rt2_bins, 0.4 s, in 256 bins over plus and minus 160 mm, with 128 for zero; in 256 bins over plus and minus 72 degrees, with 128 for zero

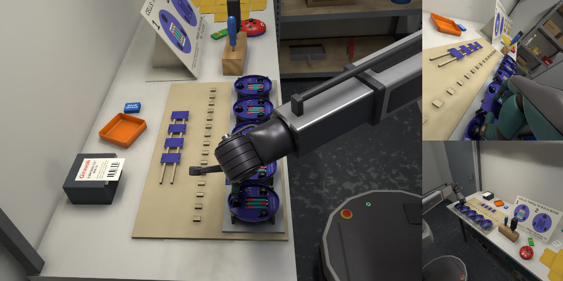R 604 211 78, 1 -1 -100, 0 -100 1, 10, tips 17 26 104, 18 70 105, 7 32 72, -8 29 67, -16 31 59. Base. Camera 546 790 778, 13 -71 -69, -99 -8 -10

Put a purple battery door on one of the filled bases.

0 85 144 122 128 127 127 255 128 128 128 128 128 128 128 128 128 128 128 128 128 128 128 128 128 128
